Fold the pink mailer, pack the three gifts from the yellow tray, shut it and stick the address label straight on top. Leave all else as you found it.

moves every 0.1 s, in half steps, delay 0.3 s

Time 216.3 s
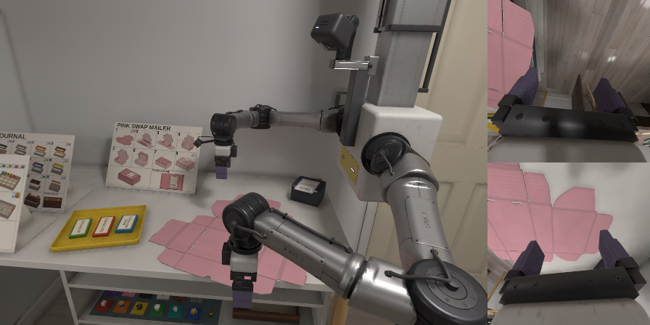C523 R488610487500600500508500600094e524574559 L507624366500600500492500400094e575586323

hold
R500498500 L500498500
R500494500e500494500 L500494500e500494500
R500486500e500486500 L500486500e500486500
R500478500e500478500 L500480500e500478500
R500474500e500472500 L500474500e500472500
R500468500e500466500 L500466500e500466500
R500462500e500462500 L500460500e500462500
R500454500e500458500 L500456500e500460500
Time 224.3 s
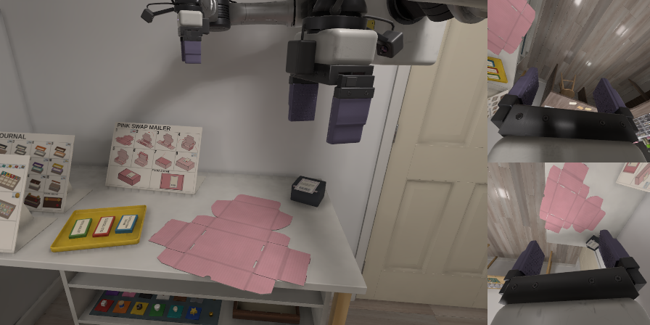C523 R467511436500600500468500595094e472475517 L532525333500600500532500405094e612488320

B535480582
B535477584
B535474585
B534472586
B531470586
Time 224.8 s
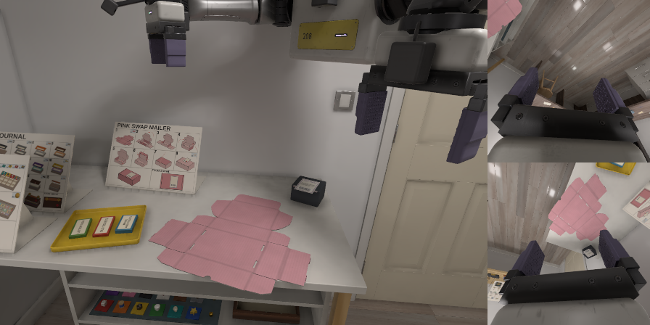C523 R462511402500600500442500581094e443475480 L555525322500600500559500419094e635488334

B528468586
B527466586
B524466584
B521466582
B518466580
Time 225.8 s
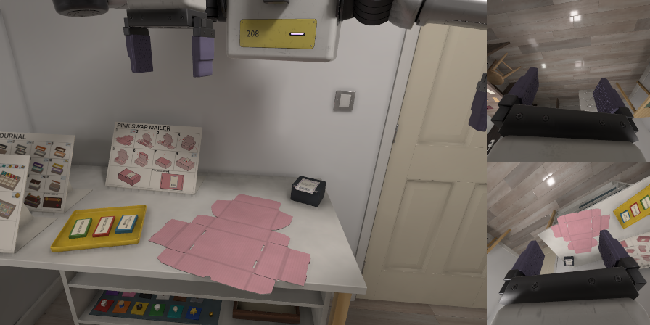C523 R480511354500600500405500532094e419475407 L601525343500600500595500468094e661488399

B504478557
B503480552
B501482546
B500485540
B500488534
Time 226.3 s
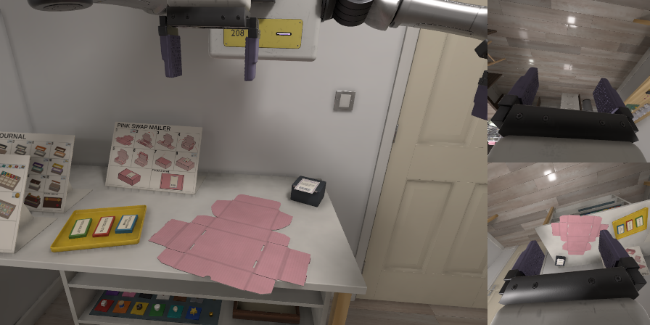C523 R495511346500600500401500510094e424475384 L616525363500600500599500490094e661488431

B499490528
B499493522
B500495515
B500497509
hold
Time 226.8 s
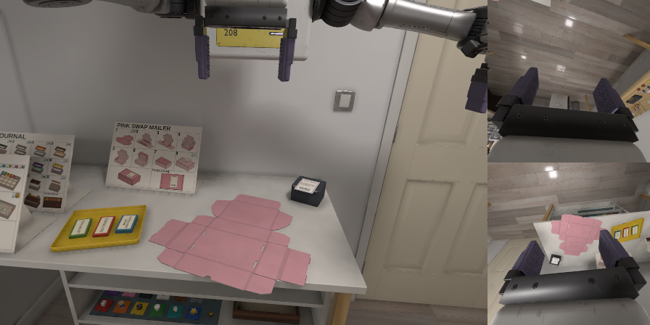C523 R505511346500600500400500498094e429475375 L623525377500600500600500502094e659488449

hold
hold
R495526524500486500460 L482524514500520500460
R491554548500468500460 L461550528500540500460
R486582572500454500460 L442574544500558500460
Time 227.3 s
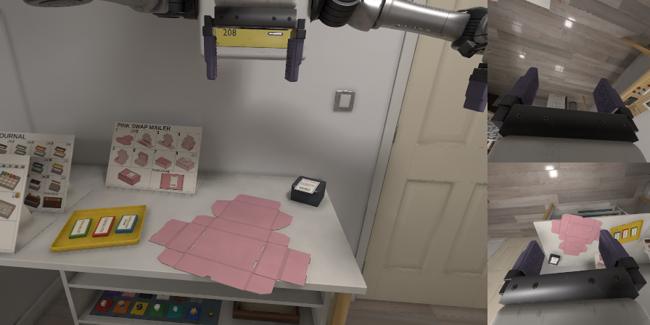C523 R506511346500600500400500497094e430475373 L623525378500600500600500504094e659488452

R483594582500444500500 L431584548500572500500
R480604590500440500460 L425590553500578500500
R481604591500440500460 L423592555500578500460
R481602591502440501460e477548520 L423592555502578501460
R481602591502440501460e480546520 L425592553502576501460
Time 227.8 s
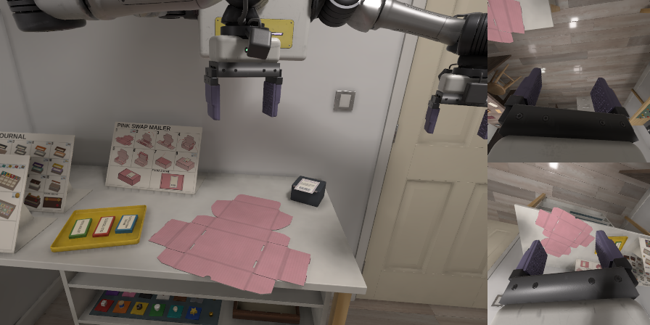C523 R502532364500600499411500455074e422488377 L608544389500600500587500451075e658493454

R481602591500440500460e483550522 L425592553500576500460
R483604592500440500460e489554524 L426592555500578500460
R481602591500440500462e495552524 L425592553500578500460
R482602590500440500500e498552523 L425592553500578500462
R481604591502440501500e503552522 L425592553500578500500
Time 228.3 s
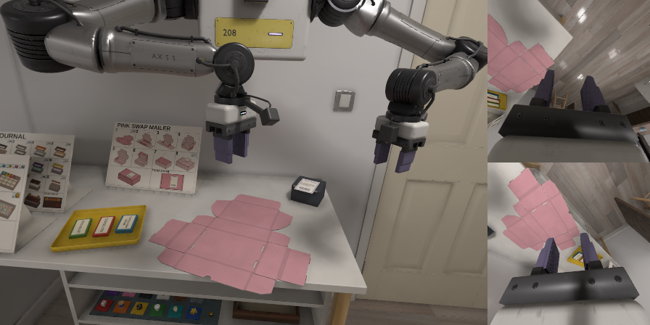C523 R497560389500600499448499414029e417502383 L588569404500600500532500405038e652509453

R481602591502440501500e508552523 L426592552500578500500
R481602591501440498500e512552524 L425592553500578500500
R481602591501442498500e519552524 L425590553500576500500
R481604591500440500500e526554525 L425592553500578503500
R482602590500440500500e521564538 L427592553502578501500
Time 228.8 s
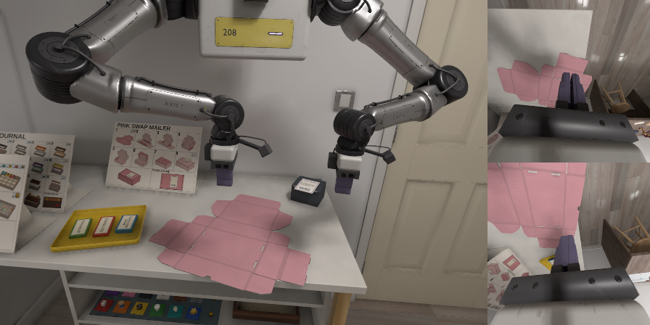C523 R492588413500600500502500400000e418516390 L568594418501600500461500408000e640528451

R482602590500440500500e502582567 L426592555500578500500
R481600591500440500500e493584582 L425590553499576502500
R480602593500440500500e493580592 L425590553500576500500
R482602590500440500500e497572593 L426590552500578500500
R481602591500440500500e499566597 L425590553500578500500
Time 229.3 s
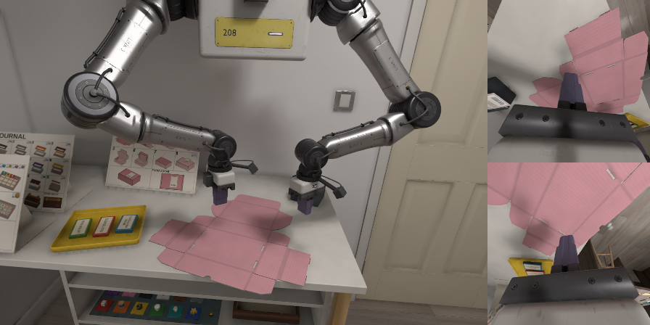C523 R487616438500600500555500417000e422535404 L548619432500600500410500457000e622543447

R482598590500442500500e506556592 L427588553500574500500
R485584576500450500500e511544576 L437574543500564500500
R489564557498462499500e512530557 L452558534500550500500
R495534529500478497500e506516532 L475530516500528500500
R497512510 L491510506
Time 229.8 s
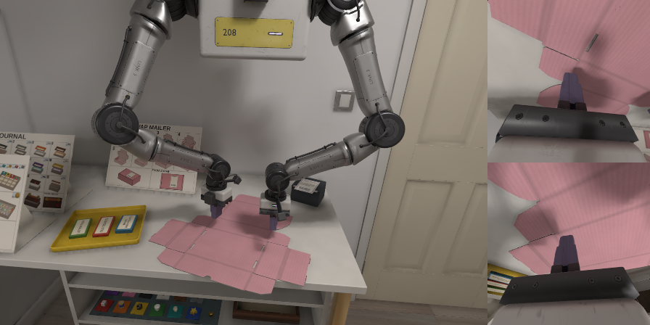C523 R483642461499600500590501456000e423551428 L528643446501600500403501523000e598555442

R500500497500500500500 L501500498
hold
L502500501502500501500
L500500500
hold
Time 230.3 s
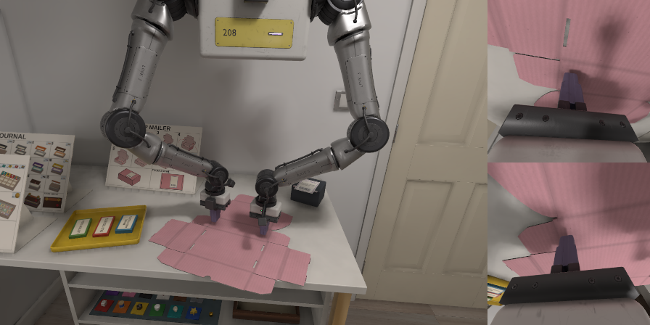C523 R482646465500600500594500465000e423553432 L525647448501600500406501535000e593556442

R500502500 L500500500
R500512500 L502512501
R501522498 L503522500
R501522498 L502522501
R500516500 L500516500
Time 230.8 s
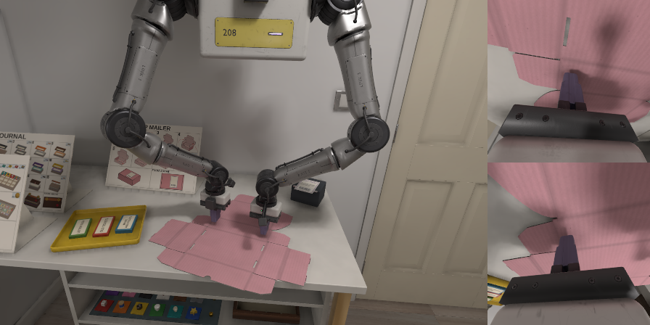C523 R482647465500600500594500465000e424553432 L525648448500600500406500535000e593556442

R500512500 L499512502
R499508502 L499508504
R501508506500498500500 L502508514500498500500
R502508514500496500500 L504508528500496500500
R504508518500494500500 L507510538502494501500
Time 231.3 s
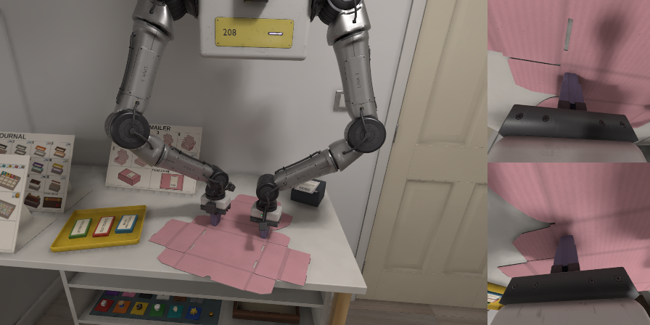C523 R482651465500600500594500465000e426554433 L525651448500600500407500535000e591557443

R503508522500492500500e502506517 L509510542502492501500
R504508521500492500500e499508522 L509510537500492500500
R503508522500492500500e499508522 L509510537501492498500
R503508522500492500500e502506517 L509510537503492500500
R503508522500492500500 L510510543502490501500
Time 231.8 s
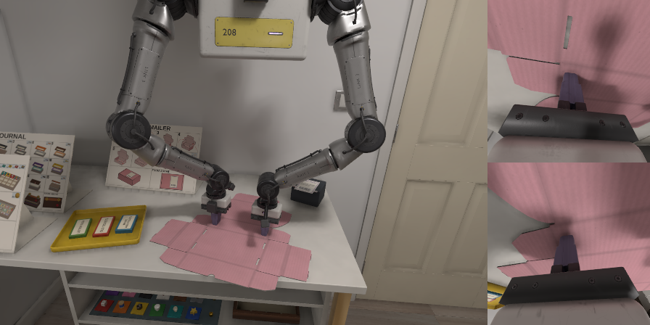C523 R483651467500600500595500470000e426555436 L526651453500600499405500531000e593557447

R503508522500492500500 L512510544500490500500
R502508524500490500500 L512510544501490498500
R503508522500490500500 L511510541501490498500
R503508522500490500500 L511510541500490500500
R505508524500490500500 L512510544500490500500
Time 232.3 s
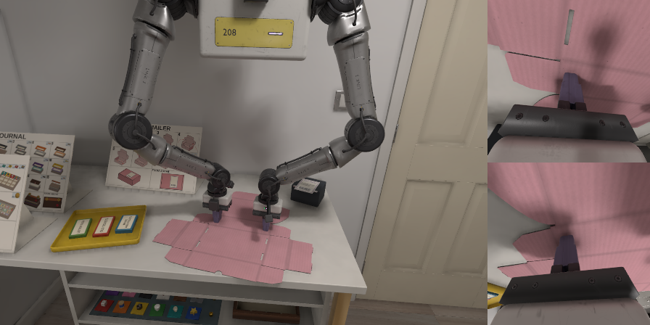C523 R483651470500600500597500477000e426556438 L528651460500600500403500523000e595558452

R503508522500492500500e504506518 L511510541500492500500
R504508521500492500500e498506523 L508510539500492500500
R503508520500492500500e499506522 L508510536500492500500
R504508518500492500500e504506515 L506510535503492500500
R502508517500494500500 L507510530500492500500
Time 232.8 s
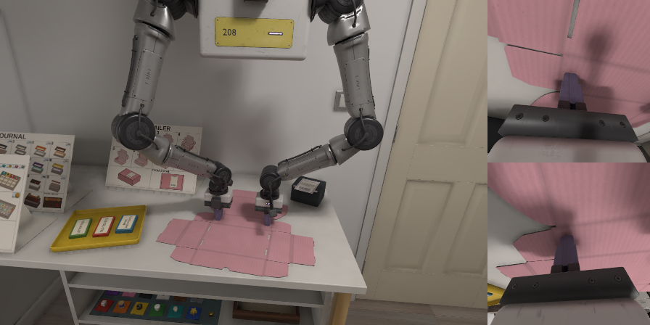C523 R484651474500600500599500485000e427557440 L530651468500600499401500515000e597558458

R502508514500494500500 L508510529500492500500
R504508515 L508510529
R503506510500498500500 L506508519
R501502508 L505504516
R501488506 L504490511500498500500
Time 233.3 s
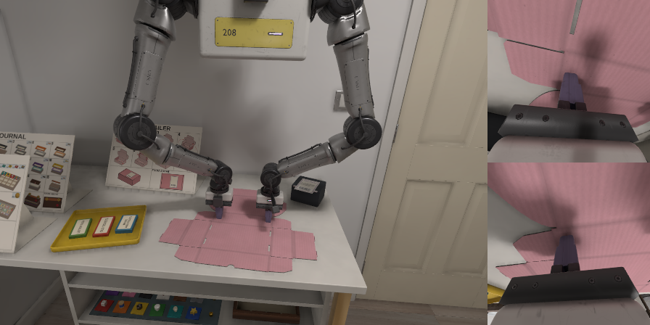C523 R485651477500600500600500491000e428558442 L531651473500600500400500509000e598559462

R500476503 L502476507
R500478497 L500478497
hold
hold
hold
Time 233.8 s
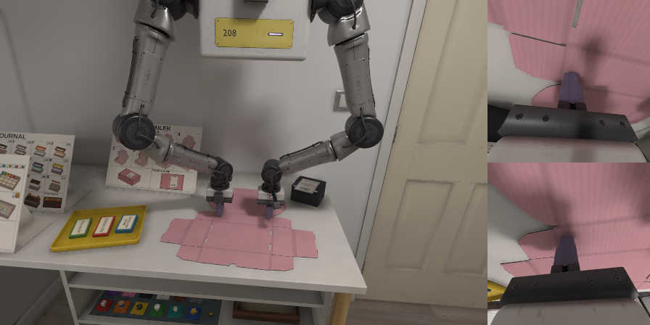C523 R485647478500600500600500491000e426557441 L531647475500600500400500508000e600558462

R482482501500500503500 L494488498500502503500
R457468500502502504500 L486478495501504508500
R419480501501504506500 L470486487502504514500
R396502502500506507500 L456504482501504516500
R398512506501504508500e428474526 L453514482502504514500
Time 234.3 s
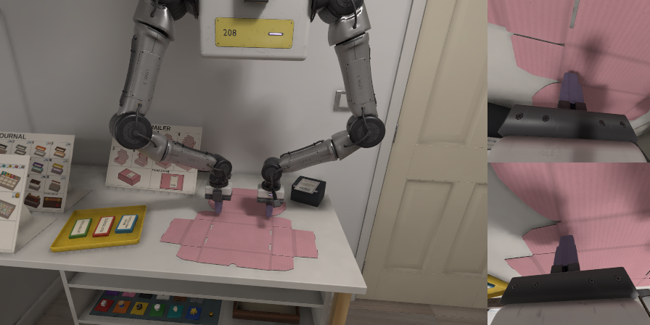C523 R481643478498600501600502491000e422556440 L530645474497600500400497509000e601558462

R420512502501504506500 L465514486502504511500
R456508502500502503500 L484510491
hold
hold
hold
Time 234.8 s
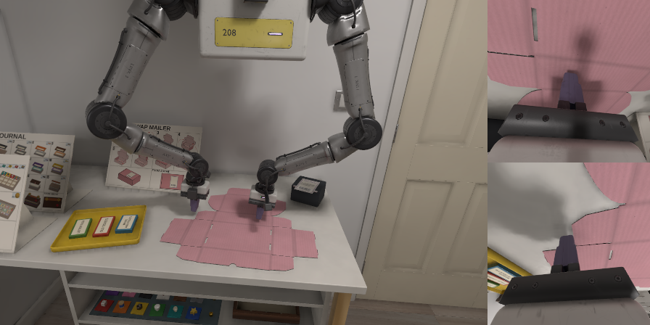C523 R459645478493600501599507487000e406550444 L521647470487599502402486512000e596559459

R500520500 L500510500
R500536500 L500520500
R502534501 L500522500
R503520500 L500518500
R510510497 L500514500
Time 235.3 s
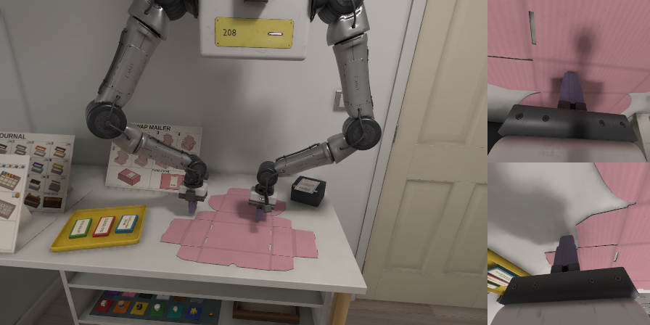C523 R459649478493600501599507487000e408551445 L521649470487599502402487512000e595559459

R517502498 L500516500
R518494499
R511486498
R514476498
R517470498
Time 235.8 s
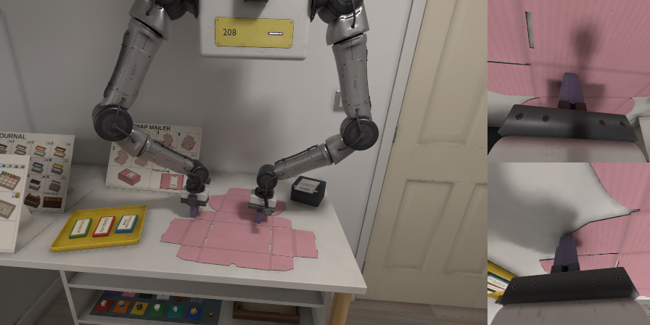C523 R460651478492600501599508487000e411552445 L521651470487599502402487512000e594559459

R522464497
R527462498
R535460497500500493500
R544462495498500489500
R555468494498500486500
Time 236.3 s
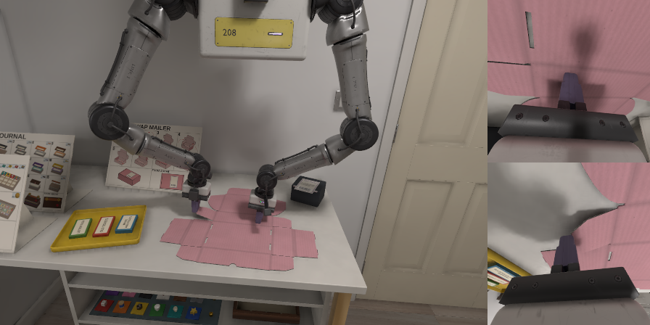C523 R463643478492600501599508487000e408551444 L521651470487599502402487512000e594559459

R563478493500500487500
R569490492500500490500
R569504492499500492500e547520491
R562510491498500489500
R560520490498500483500
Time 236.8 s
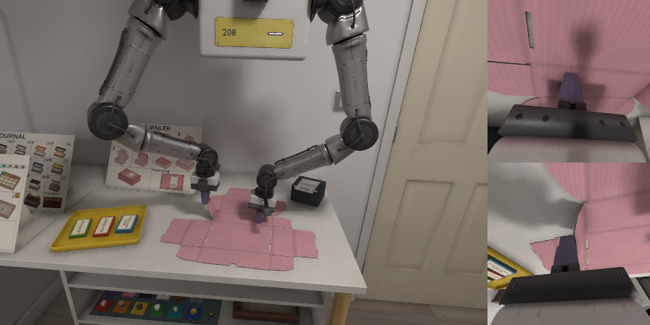C523 R476636476500600500599500487000e411552442 L521651470487599502402487512000e594560459

R553534493498500483500 L500516500
R546544495498500483500
R534548495498500483500
R521544498499500484500
R508530499499500492500
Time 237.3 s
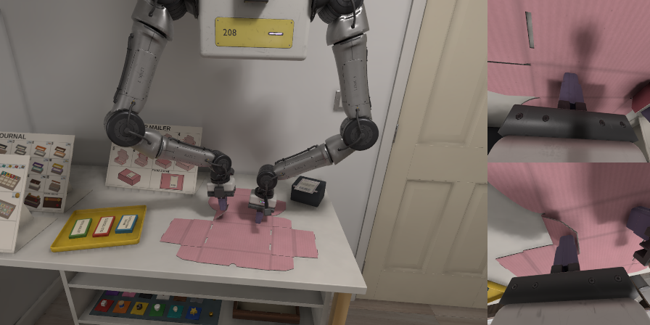C523 R491643474513599498598487487000e422556443 L521651470487599502402487512000e594559459

R503514500 L503512500
R500510500 L517494498500500497500
R500512500 L536476495499500492500
R500512500500500500500 L573470490498500486500
L596478490499500484500
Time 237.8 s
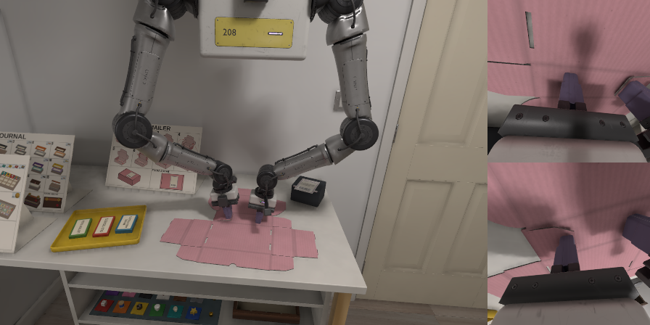C523 R494649474520598497597480487000e424558445 L522650470487599502402487512000e595559459

L611490486498500483500
L608498486498500483500
L591506489498500486500
L572514491498500489500
L541520496
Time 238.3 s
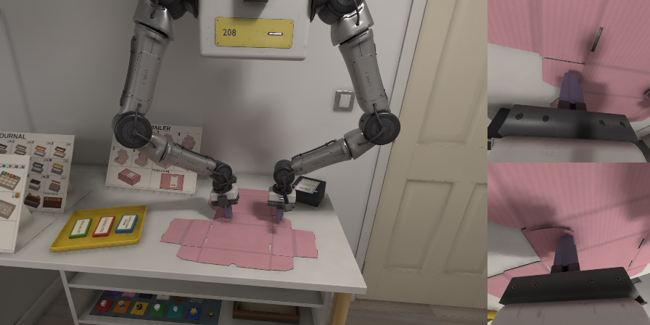C523 R494649474520598497597479487000e424557445 L546646467501600500401501513000e611552457

L516522499500500497500
L499520502
L497516500
L492510501
L485502504
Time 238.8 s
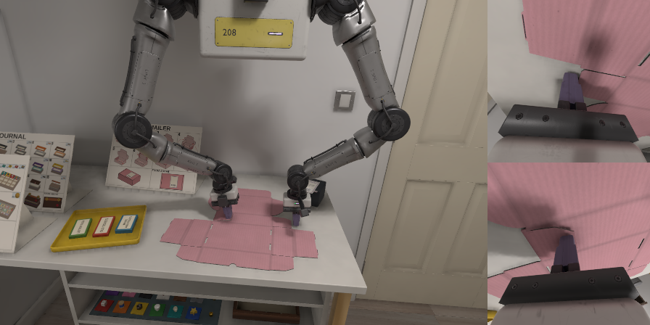C523 R494649474520598497597479487000e424557445 L555650466506600499401507513000e614551457

L482494504
L490486503500500500500
L489478502
L486470502
L480466503
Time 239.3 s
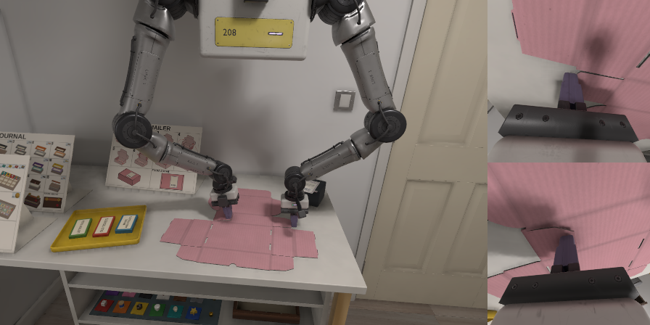C523 R494649474520598497597480487000e424557445 L554650466508600499401508513000e612552457

L475462504
L466460505501500506500
L458462506502500511500
L447470507502500514500
L438478509502500511500
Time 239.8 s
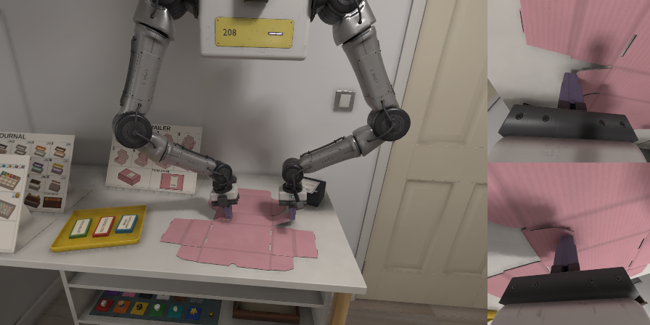C523 R494649474520598497597480487000e424557445 L550641466508600499401508513000e615550457

L433488509501500508500
L438496509501500506500
L438510509502500511500
L441522508502500517500
L447534507503500520500
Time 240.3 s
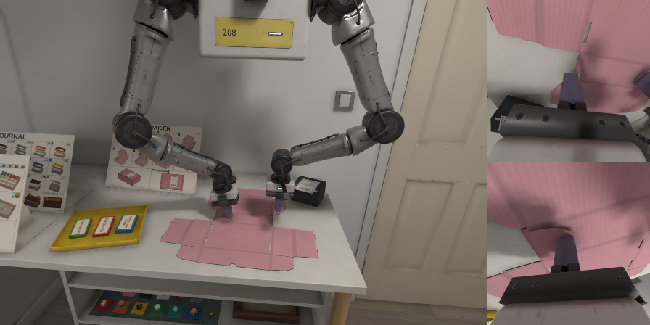C523 R494649474520598497597479487000e424557445 L535636468499600500401499513000e608554457

L454544508503500520500
L466548505502500517500
L480546503502500514500
L492530501
L499514502500500503500
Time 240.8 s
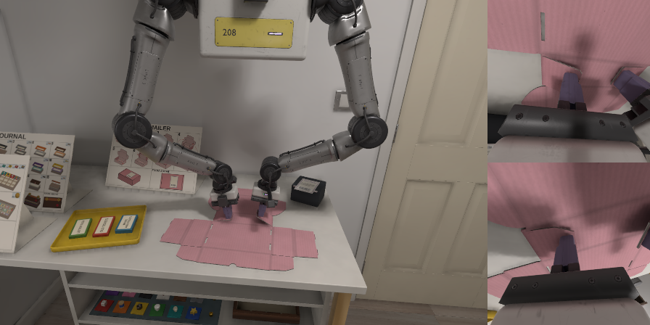C523 R494649474520598497597479487000e424557445 L522646470484599502402483513000e599558459

L500508500
hold
hold
R493482492500500503500 L500476500
R483452480501500508500 L502442497500500497500
R457436450502500511500 L503418480
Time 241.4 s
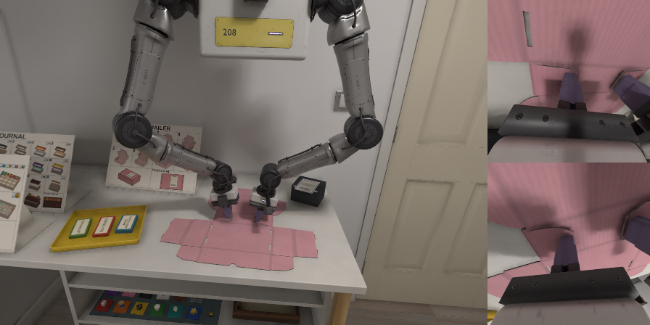C523 R494649474520598497597480487000e424557445 L520649470480598503403480512000e597558459

R431442423502500514500 L502418454500500497500
R414460402502500514500 L496456416500500497500
R412476398502500514500e441440433 L488498386500500497500
R408488396502500514500 L484522372501500496500
R407496397502500514500 L483526370499500494500
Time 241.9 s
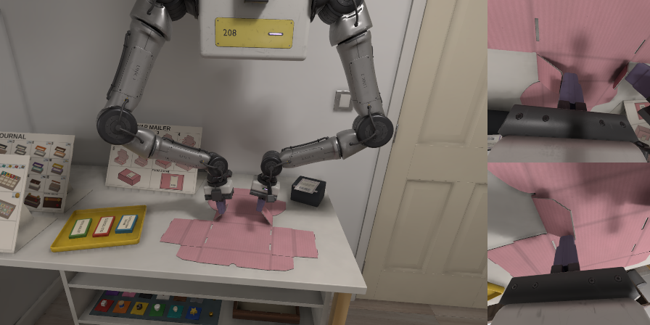C523 R483637462512599499598488487000e411548433 L521633464481598502403481512000e604555452

R409510401502500514500 L484532375
R416528409502500514500 L484536382500500497500
R439548434502500514500 L486544409
R464558465502500511500 L487546440
R487542490 L495532476500500497500
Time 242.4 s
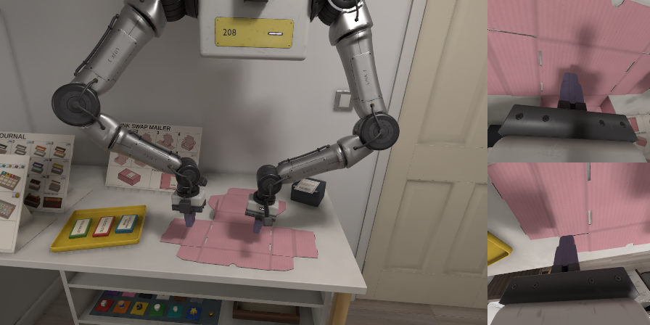C523 R459636435499600500599501487000e400535420 L516639431485599502402485513000e593553434

L499512492
hold
hold
hold
hold
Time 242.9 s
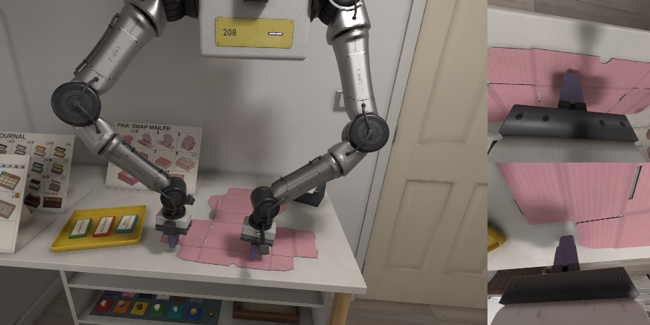C523 R452645428493600501599507487000e404536419 L514647419487599502402486513000e586554431

R498518499 L500510500
R498536499 L500520500
R498534499 L499522502
R501520498 L500518500
R510508497 L500516497
R517502498 L500516497
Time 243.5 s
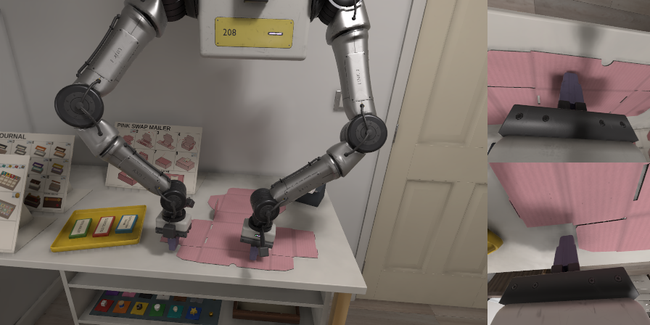C523 R452650428493600501599507487000e407539420 L514650419487599502402487513000e584554431

R517494498 L500516497
R511486498
R512476497
R515470496
R521464496
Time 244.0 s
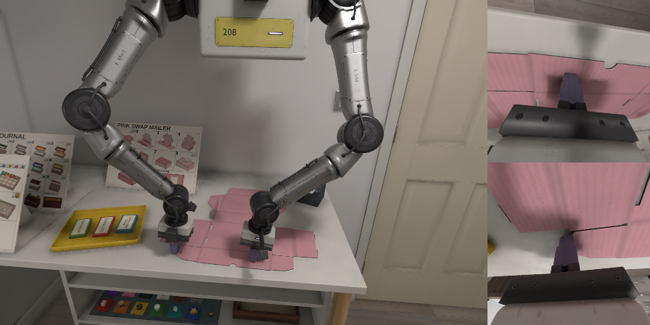C523 R454651427492600501599508487000e408539419 L514651420487599502402487513000e583554431

R526462495
R536460495499498492500
R545462494498500489500
R556468492500500487500
R562476491500500487500e519502482
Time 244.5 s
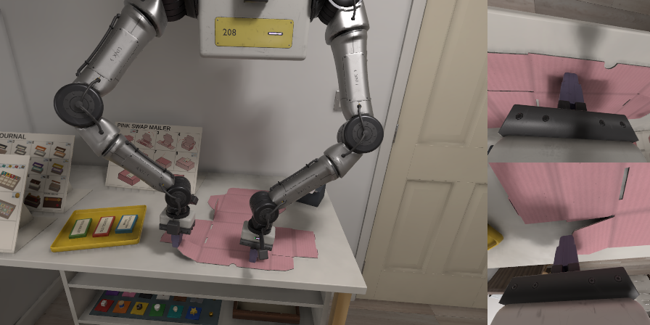C523 R456642427492600501599508487000e405536417 L514651420487599502402487513000e583554431

R566488489
R560494490499500494500
R562508491498500489500
R560522493498500483500
R553536493497500480500
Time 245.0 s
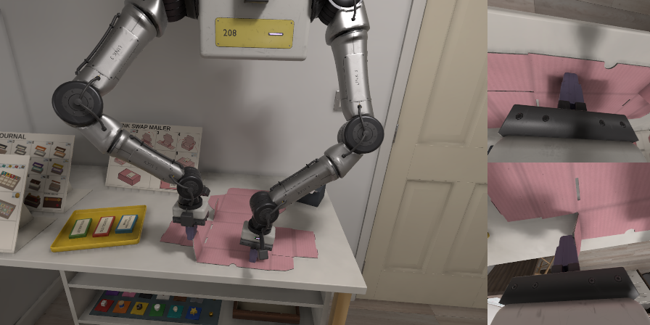C523 R471636425500600500599500487000e410537413 L514651420487599502402487513000e583555431

R545544494497500480500
R532546494498500483500
R521544498498500486500
R510530497
R501516498 L502512497
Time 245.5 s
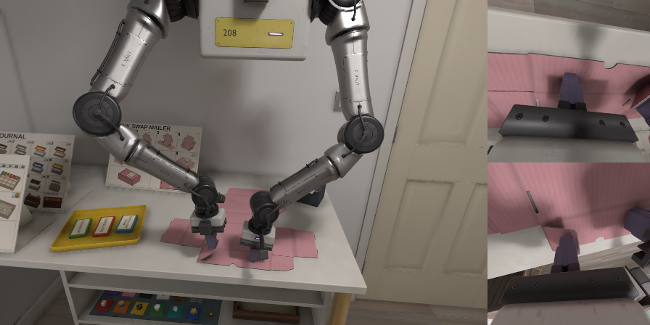C523 R485644423516599498598484487000e419544416 L514651420487599502402487513000e583555431

R500510497 L516494495500500497500
R498512499 L536476492499500492500
L574472488498500486500
L597478488496500485500
L611490486498500483500
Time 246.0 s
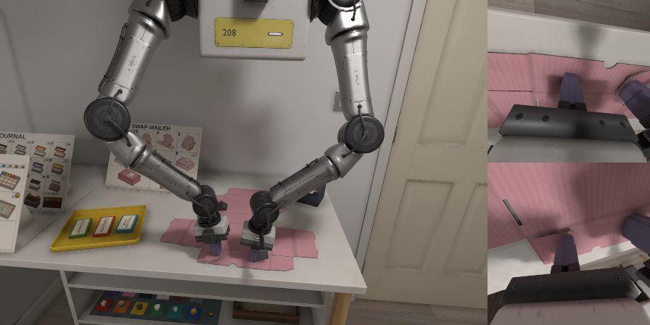C523 R487649423520598498597480488000e421546418 L516649419488599502401488513000e587554431

L608496486498500483500
L591506489498500486500
L569514492498500489500
L539520495
L514522498500500497500
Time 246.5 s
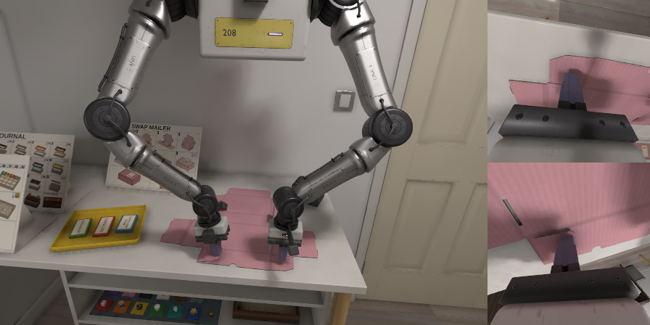C523 R487649423520598498597480488000e421545418 L542646416503600499401503513000e603548430

L503522500
L499518502
L490510503
L483502502
L480496503
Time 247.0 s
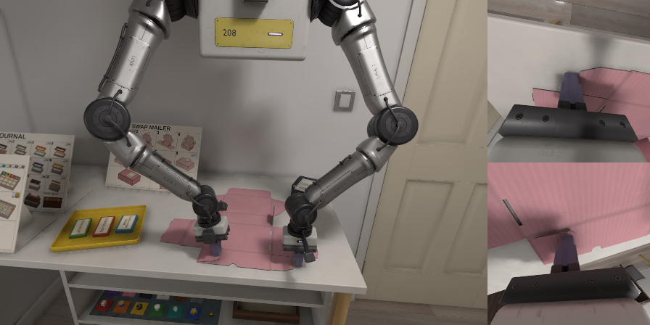C523 R487649423520598498597480488000e421546418 L549651415507600499401507513000e602548431

L488486503
L488476503
L485470504
L479466504
L474462505
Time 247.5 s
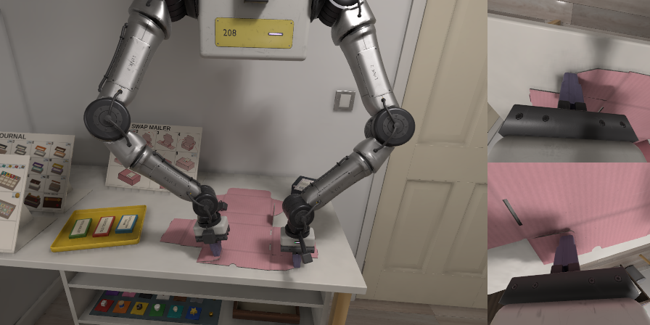C523 R487649423520598498597480488000e421545418 L547650415508600499401508513000e602548430

L464462505502500507500
L455464506502500511500
L444470508500500513500
L437478510500500513500
L434488511501500508500
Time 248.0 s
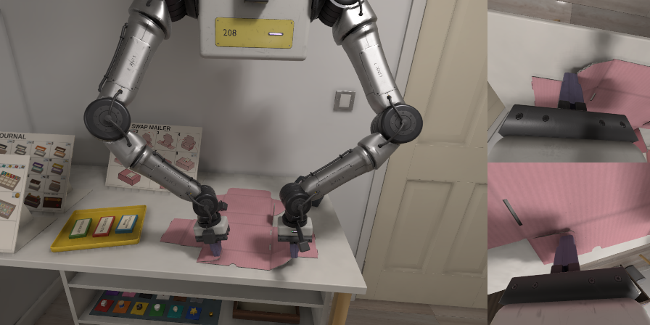C523 R487649423520598498597480488000e421545418 L543640415507600500401507513000e605546428

L441494508501500506500
L437510507502500511500
L438522509502500517500
L447536507503500520500
L455544506501500518500
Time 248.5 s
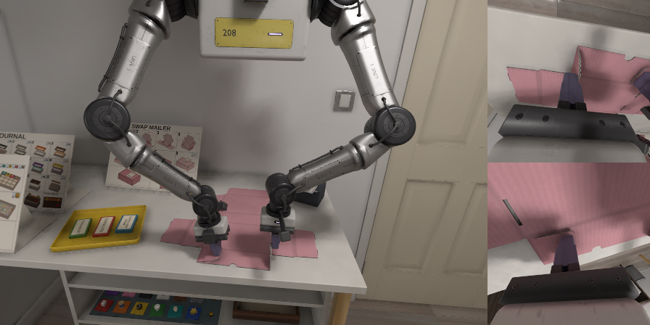C523 R487649423520598498597480488000e421546418 L527636418498600500401498513000e597549428

L466548505502500517500
L478546503502500514500
L492530501501500508500
L499514502
hold
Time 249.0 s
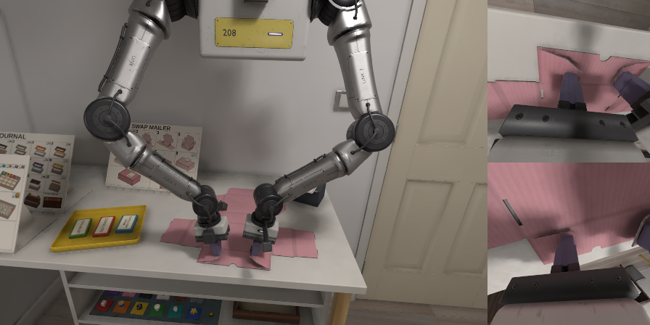C523 R487649423520598498597480488000e421546418 L514647419482598502402482512000e587554431

hold
R500480497502520501500 L502482501501480498500
R500446497505542504500 L502454501504458495500
R499406502508562506500 L503424500506438492500
R498386496510574507500 L507410500507426490500
